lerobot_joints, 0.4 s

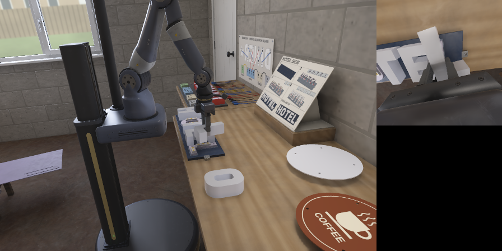R joints 26 34 117 0 28 -34, 342 -137 106, 0 0 -100, 14 -99 0, 31. Torso joints 565. Base. Camera 151 -1136 540, 10 92 -38, 99 -14 -7
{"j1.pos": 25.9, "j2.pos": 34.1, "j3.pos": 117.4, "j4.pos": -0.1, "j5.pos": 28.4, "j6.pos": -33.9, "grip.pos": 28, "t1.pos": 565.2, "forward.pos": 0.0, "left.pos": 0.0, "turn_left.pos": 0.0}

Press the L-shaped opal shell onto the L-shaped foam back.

{"j1.pos": 29.3, "j2.pos": 37.7, "j3.pos": 122.2, "j4.pos": -1.1, "j5.pos": 19.9, "j6.pos": -28.6, "grip.pos": 13, "t1.pos": 565.2, "forward.pos": 0.0, "left.pos": 0.0, "turn_left.pos": 0.0}
